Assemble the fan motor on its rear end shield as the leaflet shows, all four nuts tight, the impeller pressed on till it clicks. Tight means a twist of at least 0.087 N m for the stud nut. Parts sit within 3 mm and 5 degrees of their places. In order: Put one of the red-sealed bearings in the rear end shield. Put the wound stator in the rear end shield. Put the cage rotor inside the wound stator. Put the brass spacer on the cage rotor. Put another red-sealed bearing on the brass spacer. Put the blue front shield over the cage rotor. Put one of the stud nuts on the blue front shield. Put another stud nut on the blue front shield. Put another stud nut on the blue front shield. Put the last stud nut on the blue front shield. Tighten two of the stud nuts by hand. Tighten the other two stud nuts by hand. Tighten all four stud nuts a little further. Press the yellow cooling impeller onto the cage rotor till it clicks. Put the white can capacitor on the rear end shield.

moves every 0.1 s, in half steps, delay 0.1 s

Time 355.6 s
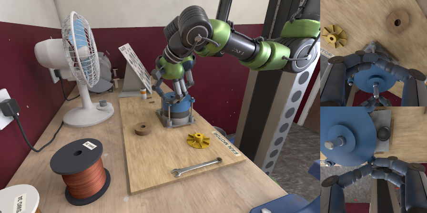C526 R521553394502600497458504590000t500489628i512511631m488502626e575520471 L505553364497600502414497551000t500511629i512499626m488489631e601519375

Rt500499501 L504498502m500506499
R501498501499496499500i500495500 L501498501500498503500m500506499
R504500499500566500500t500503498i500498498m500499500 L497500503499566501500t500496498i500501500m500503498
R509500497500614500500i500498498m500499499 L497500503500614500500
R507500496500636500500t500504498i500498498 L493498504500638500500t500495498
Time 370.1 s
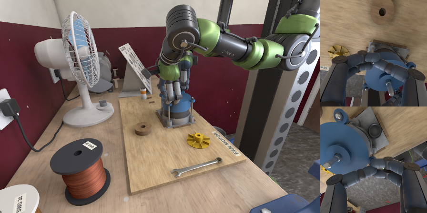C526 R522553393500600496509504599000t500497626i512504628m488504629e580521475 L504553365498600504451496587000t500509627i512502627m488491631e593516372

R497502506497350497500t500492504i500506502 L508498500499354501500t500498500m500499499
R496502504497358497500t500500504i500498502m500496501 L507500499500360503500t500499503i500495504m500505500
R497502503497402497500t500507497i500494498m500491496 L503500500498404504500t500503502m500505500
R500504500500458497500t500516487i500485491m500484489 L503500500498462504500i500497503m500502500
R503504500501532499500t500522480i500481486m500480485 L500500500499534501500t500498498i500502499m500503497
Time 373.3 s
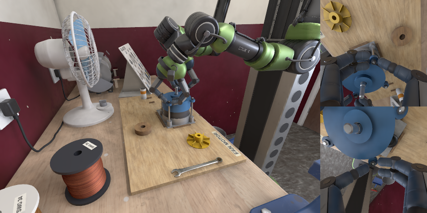C526 R521553394505600496427506568015t500483630i512516631m488515630e568517466 L505553364494600501401494516013t500516630i512486630m488486630e608520378

R501500501500484500500 L503498503500486500500
R501498501500488500500 L503498500500490500500
L503498500500494500500
hold
hold
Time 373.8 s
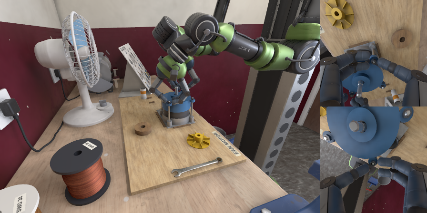C526 R521553394505600497421506561015t500483630i512516631m488515630e566517464 L506553364494600500400494508013t500516630i512486630m488486630e609521378

R503500500501548501500t500502500i500498500m500499500 L501500501500502500500t500498499i500501500m500501500
R504500499500588503500t500504498i500498499m500498499 L501502501499504499500t500496498i500502499m500502499
R506500500499582501500t500513492i500491496m500491496 Lt500487492i500509496m500509496
Rt500502499i500499500m500499500 L501498501t500497498i500502499m500502499
R501498501499516501500t500511494i500491496m500491496 Lt500490494i500508496m500508496
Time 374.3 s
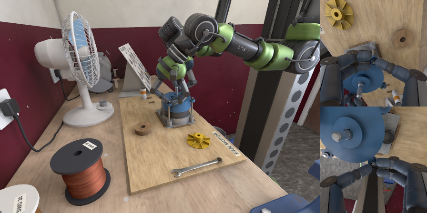C526 R521553394503600496450505586003t500491626i512511629m488511629e571519469 L505553364494600500401494509003t500510626i512490628m488490628e608521378

Rt500516487i500486492m500486492 Lt500493496i500505498
Rt500519484i500484490m500484490 Lt500491495i500507497m500507497
Rt500517487i500485492m500490495 Lt500491495m500508497
R501500504500502500500t500521482i500481488m500492496 L503500500500504500500t500490494i500503499m500509496
R501500504500508500500t500522481i500480487m500492495 L503500500500514500500t500489494i500503500m500510496
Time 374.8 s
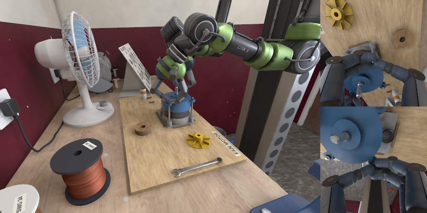C526 R521553394502600495453505588000t500492626i512510629m488500624e573519470 L505553364495600500401495509000t500509627i512497626m488490629e608520378

R501500501500536500500t500523480i500478487m500491494 L501500501501552499500t500489493i500503499m500511495
R503500500500568500500 L499500501500596500500t500488492i500503499m500512495
R503500500500590500500i500477486 L497502503500630500500t500487492i500503499m500513494
R501500499500600500500m500491494 L496502504500644500500t500486491i500503499
R501500499499602501500 L497502506501648501500t500486490i500504498m500514493
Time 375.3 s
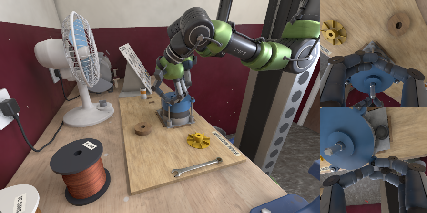C526 R522553393501600496491505600000t500492627i512511629m488498624e577520473 L505553364497600502421496561000t500508627i512499626m488490629e603519376

R501500499499588501500t500518485i500482489m500494495 L497502506501632501500t500489493i500503499m500511495
R501500504499518501500t500507495i500493497m500498498 L500502503503550500500t500496498i500501500m500504499
R503502509500440500500t500499500i500501500m500501500 L503502497503456500500t500501500i500499500m500499500
R501502510500382500500m500502500 L507502496500388500500i500498500
R500502511499358499500 L509502497500360500500t500501500
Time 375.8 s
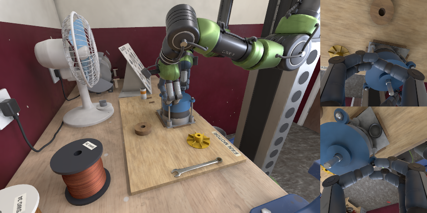C526 R522553393499600496510504599000t500491627i512510629m488498625e580521475 L504553365498600504452495588000t500509627i512499626m488490630e593516372

R497498508497352500500t500500501i500500501m500507502 L510500499500352503500m500501500
R496498507499358499500t500497503i500497502m500505506 L508500500500360503500t500503502i500498504m500503501
R496496504497402497500 L506498500500404506500m500504501
R499498501497458497500i500496501 L501498501498460504500m500504501
R503498500499532499500 L499500501499534501500i500498502m500500499
